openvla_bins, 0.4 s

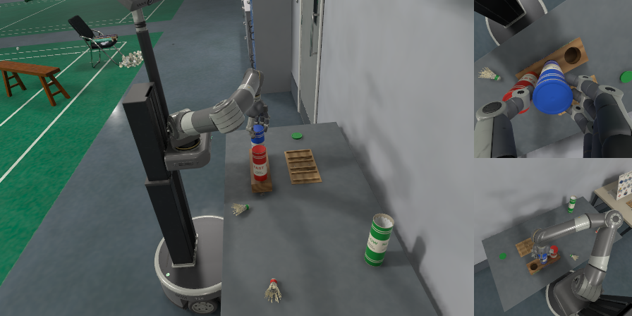R 103 -143 1613, 11 78 62, 51 -57 64, 64, tips 0 -45 176, 30 30 178, 0 42 178, -30 29 178. Base. Camera 1133, -9 -80 -59

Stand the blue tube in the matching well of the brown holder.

128 133 132 128 128 128 82 128 128 128 128 128 128 128 128 128 128 128 128 128 128 128
